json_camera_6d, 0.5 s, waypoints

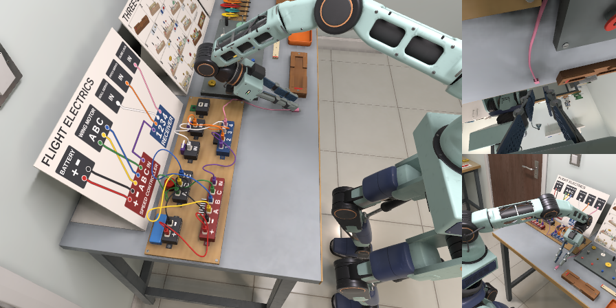R 178 -159 986, 85 32 41, 3 -82 57, 24. Base. Camera 764, -1 -57 -82
{"arm": {"position": [0.178, -0.159, 0.986], "rotation": [-0.519, 0.471, 0.713, 0.030, -0.824, 0.566], "gripper": 0.024}, "base": [0.000, 0.000, 0.000]}

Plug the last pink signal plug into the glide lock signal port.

{"arm": {"position": [0.183, -0.149, 1.002], "rotation": [-0.528, 0.465, 0.710, 0.030, -0.826, 0.563], "gripper": 0.019}, "base": [0.000, 0.000, 0.000]}
